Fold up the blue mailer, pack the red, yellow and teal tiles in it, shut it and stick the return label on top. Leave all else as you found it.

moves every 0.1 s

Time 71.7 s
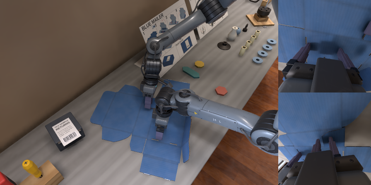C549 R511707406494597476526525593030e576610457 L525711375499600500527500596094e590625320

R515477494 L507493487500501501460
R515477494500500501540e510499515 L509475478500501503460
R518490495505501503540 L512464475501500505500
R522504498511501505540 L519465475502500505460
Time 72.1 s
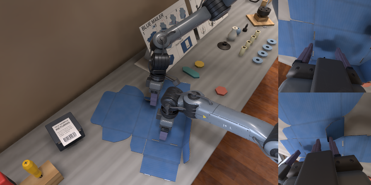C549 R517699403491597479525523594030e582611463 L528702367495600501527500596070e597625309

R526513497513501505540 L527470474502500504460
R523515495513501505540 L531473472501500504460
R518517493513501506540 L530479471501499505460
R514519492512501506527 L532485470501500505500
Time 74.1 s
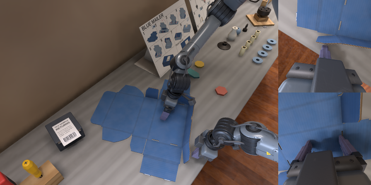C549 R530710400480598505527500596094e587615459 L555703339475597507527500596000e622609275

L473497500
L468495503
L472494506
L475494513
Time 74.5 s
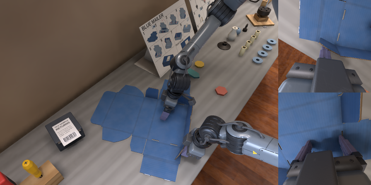C549 R530710400480598505527500596094e587615459 L543701340475597507527500596000e617613279

L479495522
L486496528
L494498529
L501502526
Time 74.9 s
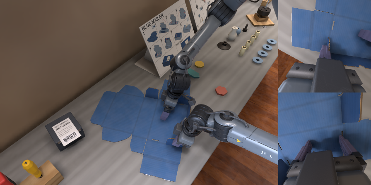C549 R530710400480598505527500596094e587615459 L537699351475597507527500596000e609618285

L505505523
L510507520
L514509516
L518511512
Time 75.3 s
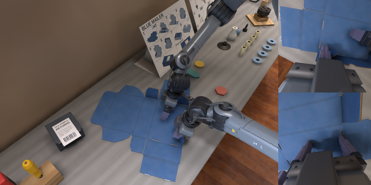C549 R530710400480598505527500596094e587615459 L539700360475596507526500596000e605620289

L521514510
L522515508
L520515508500500499500
L499510513500500497500
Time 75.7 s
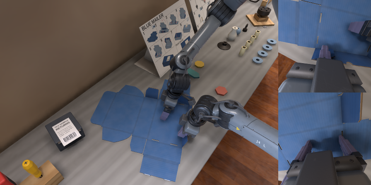C549 R530710400481598505527500596094e587614460 L544701361476597507526500596000e605620288

L475504518500500496540
L461501519500499495540
L457498510500499495540
L454496501500500495540
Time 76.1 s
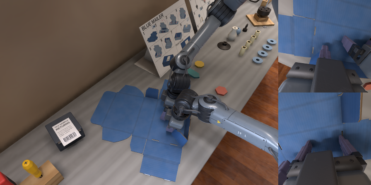C549 R530710400480598505527500596094e587615459 L529701368483598507526498596000e600624302

L456500496500500494540
L459503488500500494540
L461505481500500494538
L464507474500500494500
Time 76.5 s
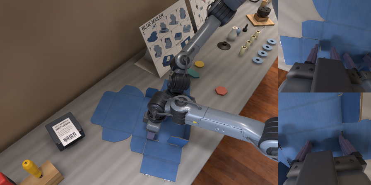C549 R530710400480598505527500596094e587615459 L511702363492599507526495596051e591625316

L465508472500500495500
L470513473499500495500
L476516479499500495500
L487511488500500497500
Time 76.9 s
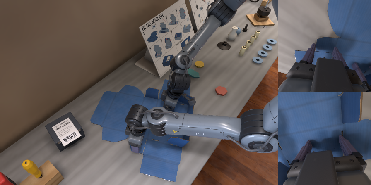C549 R530710400480598505527500596094e587615459 L498706354500600506526494596060e578624321

L497504495
hold
hold
hold
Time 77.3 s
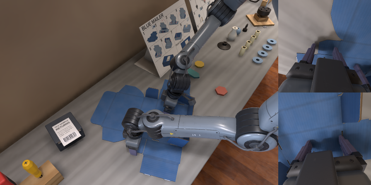C549 R530710400480598505527500596094e587615459 L496708352501600507526493596060e577624321

Le496500493
Le492500487
Le489500485
Le487499486
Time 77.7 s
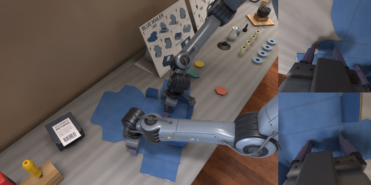C549 R530710400480598505527500596094e587615459 L496708352501600506526494596060e574624316

L500500500e485498486
Le480496481
Le480495483
Le480494485
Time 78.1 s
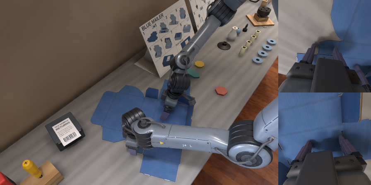C549 R530710400480598505527500596094e587615459 L496708352501600506526494596060e568623310

Le478493485
Le477491485
Le476489485
Le476488486
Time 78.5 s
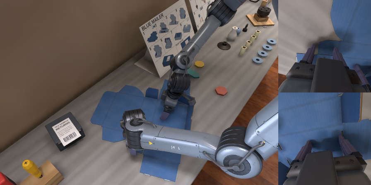C549 R530710400480598505527500596094e587615459 L496708352501600506526494596060e558619303

Le483492491
L501500499500500499500
hold
hold
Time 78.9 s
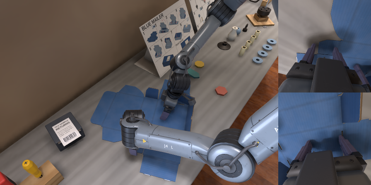C549 R530710400480598505527500596094e587615459 L496708352502600506526493596060e554617300

hold
L500507499
L500512500
L502509503500501500500
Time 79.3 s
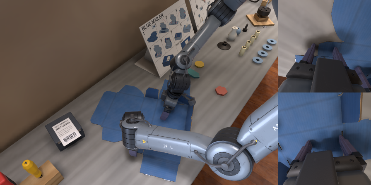C549 R530710400480598505527500596094e587615459 L496711352502600506526494596060e553616301

L503503506
L504502508
L504501510
L504499507
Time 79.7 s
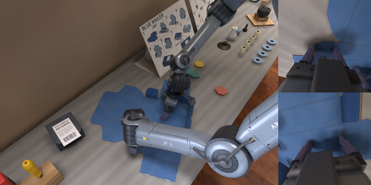C549 R530710400480598505527500596094e587615459 L496711354501600505527495596061e553617303

L503496504
L503492504
L503489505
L504485507
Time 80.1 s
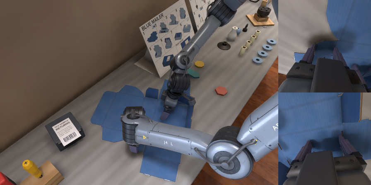C549 R530710400480598505527500596094e587615459 L496708355501600505527495596061e554617302

L505483509
L505482512
L505485510503500499500
L501500496509500498500
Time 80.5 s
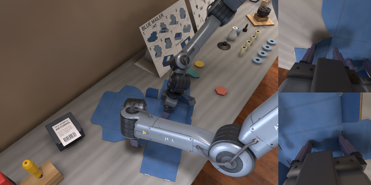C549 R530710400480598505527500596094e587615459 L497700358502600508526492596061e555618304

L496516480514500496500
L496522481513500496500
L498519492508500498500
L503512505504501499500
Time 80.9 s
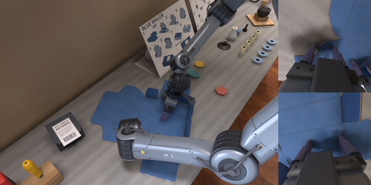C549 R530710400480598505527500596094e587615459 L496708352507597523526476594060e554617299

L504503510502500500500
L503492510
L504485508501500500495
L504480510
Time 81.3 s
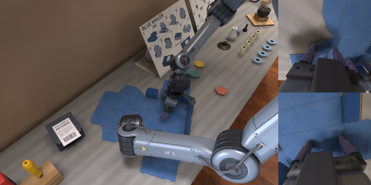C549 R530710400480598505527500596094e587615459 L497704356506597525526474593060e555617300

L505478514500500500480
L506482518
L507488520500500499489
L507495520
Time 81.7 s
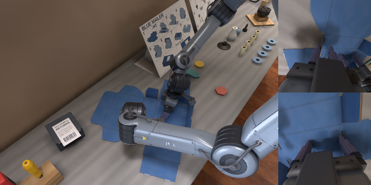C549 R530710400480598505527500596094e587615459 L499697363507597525525474593031e556618303

L506501521
L507505522
L507508521
L506512518
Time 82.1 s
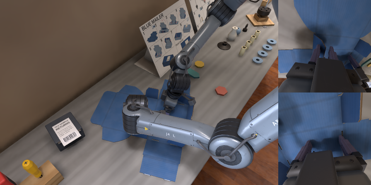C549 R530710400480598505527500596094e587615459 L502700374507597525525474593031e556619309

L506515515
L505517511
L504517508
L502515504
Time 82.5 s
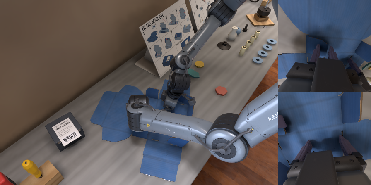C549 R530710400480598505527500596094e587615459 L504707379507597525525474593031e556619312

L501512502
L501505500499500501500
L500498498498500501500
L499487492495500501500
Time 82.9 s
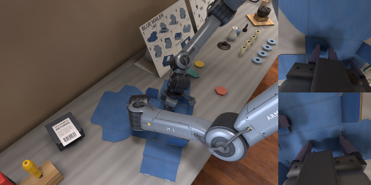C549 R530710400480598505527500596094e587615459 L504708379506597523526476594031e556619313

L496477485493500502500
L495479479491500503500
L493487475489500503492
L488500475490500506500e493496487
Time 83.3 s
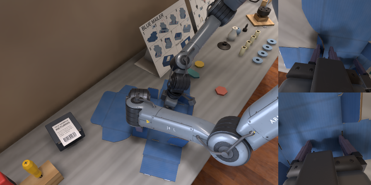C549 R530710400480598505527500596094e587615459 L501699371502599510526490596031e556619310

L483509477492500509500
L488508484495500507500
hold
L501500499
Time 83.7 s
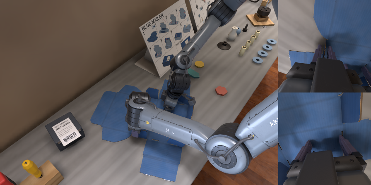C549 R530710400480598505527500596094e587615459 L496702365493600502527500596023e554617305

L501500499500500500478
hold
hold
hold
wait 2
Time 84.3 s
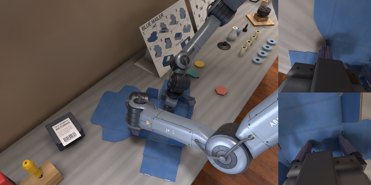C549 R530710400480598505527500596094e587615459 L496702365493600502527499596006e554617305

L505497497
L509494496500500502500
L514491495
L518490494500500501500
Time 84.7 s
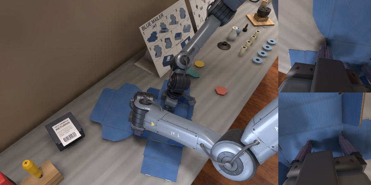C549 R530710400480598505525500597094e587615459 L499700364489599503526500597007e558618301

L521491494500501502500
L525493493500501502500
L527497493500501502500
L529501494501502502500
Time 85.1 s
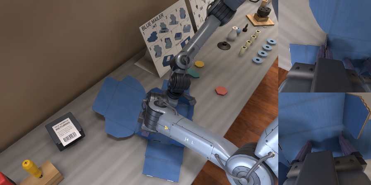C549 R531710399481598504524501597094e587615459 L507698361483598504525501597007e564619291

R501513505501503501500 L529506494501502502500
L529510495500502501500
L527516495500502501500
L524520495500502501500
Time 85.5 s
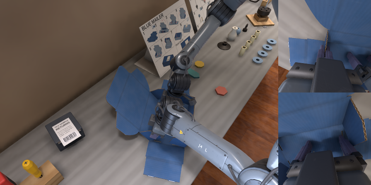C549 R531710399480598505524500597094e587614459 L515699359477597506525500597007e567616282

L520524495500502500500
L513525495499501500500
L504521495499500499500
hold
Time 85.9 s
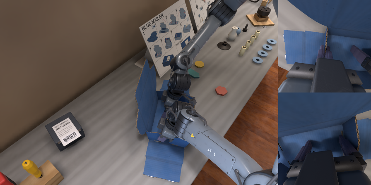C549 R531710399480598505525500597094e587614459 L523703358475597507527500596007e567615278

R502513504 L494511498
hold
L496510499
L502512498
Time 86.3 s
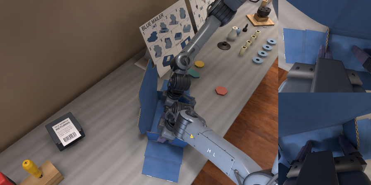C549 R530710399480598505526500597094e587615459 L522704358475597507527500596006e567615278

R503510504500500501463 L508515496
R505493505501500505500e501495514 L507513497e498500501
R508474506503500510500e503490526
R509461509503499513500e503485534 L500505501
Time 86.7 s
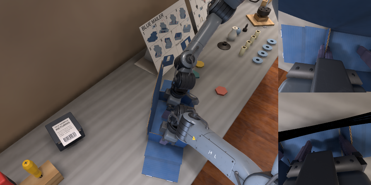C549 R532705401473596507526500597090e588613465 L525706357475597507527500596006e567614277

R513462514503499513500e498479537
R519468519503499512500e490471538
R523475523503499512500e480465533
R519494523503499512500e470469517
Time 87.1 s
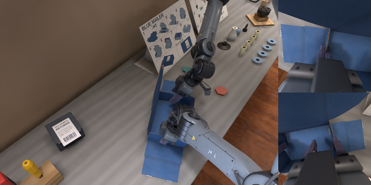C549 R540691408455589511525500597057e584601481 L525706357475597507527500596006e567614277

R513513521503499511500e465480497
R503528515503499511500
R496538509503500511500
R494533503502500507500
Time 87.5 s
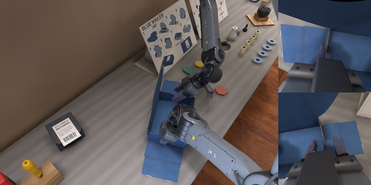C549 R542701415441579514524500597057e571598473 L525706357475597507527500596006e567614277

R496522500
R495511502
R494506503500500500500
R493506503
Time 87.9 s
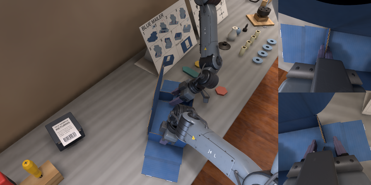C549 R540706415439578514524501597057e572601471 L525707357476597507527500596006e567614278

R493507503501500501460
R490507502502500501460
R488506501503500502460
R491506500
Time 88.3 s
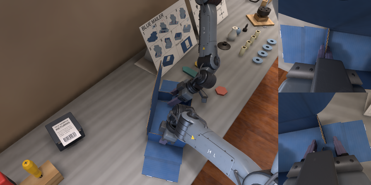C549 R537707415440579514523500597053e573601471 L524706357476597506527500596006e567615278

R496506500502501502460
R497506501502502502462
hold
hold
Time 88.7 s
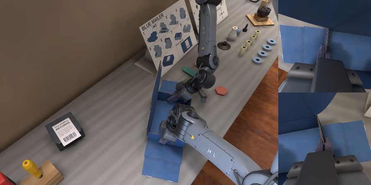C549 R537707415441579514523499597007e573601471 L524706357476597507527500596006e567615278

hold
hold
hold
hold
R497508502e496501489 L501506499e499498503
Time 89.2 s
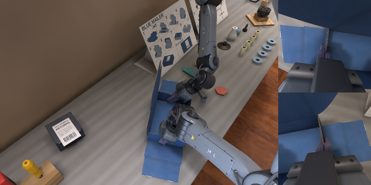C549 R537707414441579515523499597006e573601471 L524706357476597506527500596006e567615278

Re498499487 Le499494504
Re501498485 Le498491506
Re503497484 Le498489507
Re504496483 Le498487508
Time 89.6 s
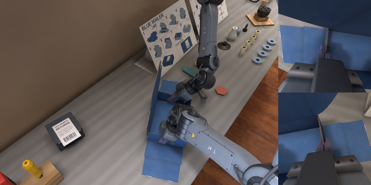C549 R537707414441579515523499597006e574599468 L524706357476597506527500596006e566611280

Re505495482 Le498486509
Re506495480 Le499485511
Re507494480 Le499485512
Re508495479 L501506497e499485512
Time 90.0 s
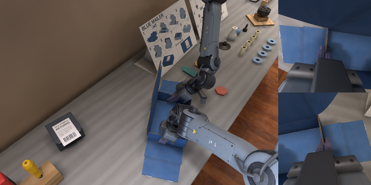C549 R537707414440579515524499597006e576594463 L524706358476597507527500596006e565604283

Re508495480 Le499486512
Re508496480 Le499487511
R498507502e508497482 Le500490510
Re507499484 L501505497e501492509
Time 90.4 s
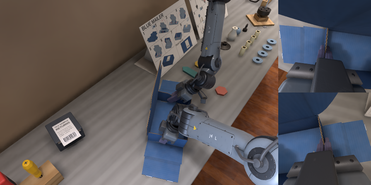C549 R537707414440579515523499597006e578591458 L524706358476597507527500596006e565598287

Le500495506
hold
hold
hold
hold
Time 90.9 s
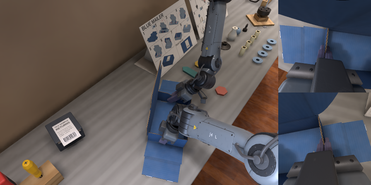C549 R537707414440579515523499597006e579590457 L524706357476597507527500596006e565597288

L500500499500500500500
hold
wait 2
L500500500500500500510
L500500500500500500508
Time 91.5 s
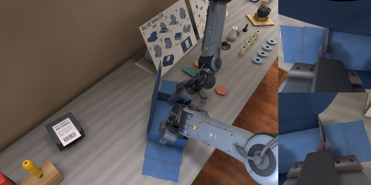C549 R537707414440579515523499597006e579590457 L524706357476597506527501596006e565597288

hold
hold
hold
L500500499
L500501499
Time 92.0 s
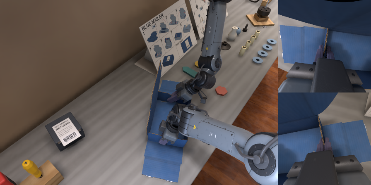C549 R537707414440579515523499597006e579590457 L524706357476597506527500596014e565597289

L501503501
L504498501500500499500
L509479499500499497500
L512461495500499496500
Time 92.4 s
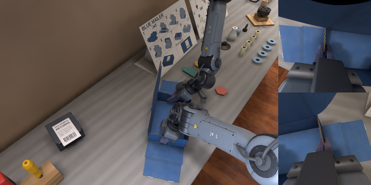C549 R537707414441579515523499597007e579590457 L526703358478597506526500596014e566596286

L510457491499499495500
L504464484499499495500
L496477474499499496500e507493481
L489491464499499496500e502492483
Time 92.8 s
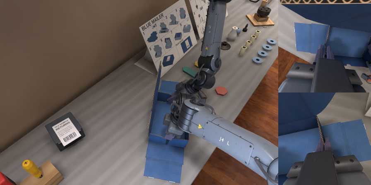C549 R537707414440579515523500597006e579590457 L528688351484599505525499597014e571593277

L484502459500499495500e499492485
L484510455500499495486
L485516454499499495500
L488521455499499495500
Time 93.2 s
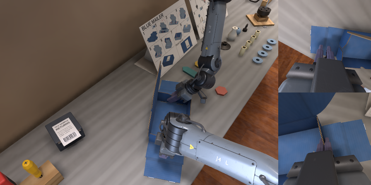C549 R537707414440579515523500597006e579590457 L522691332492600504524498597014e570590271

L488523457499499495500
L490526459499499495500
L492532471500500496500
L496533483500500497500
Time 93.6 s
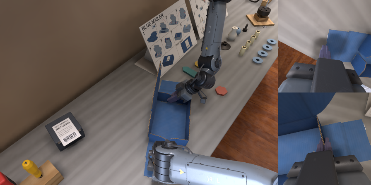C549 R537707414440579514523500597006e579590457 L518703316499600504522497597000e566589272

L499520493499499498500
hold
hold
hold
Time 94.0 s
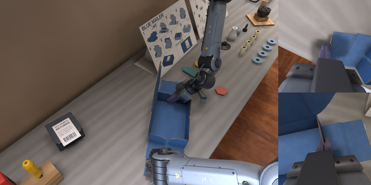C549 R537707414440579515523500597006e579590457 L517708314501600503522497598000e565591275

L505506497500499500500
L509512495500498500500
L509509500
L504502506
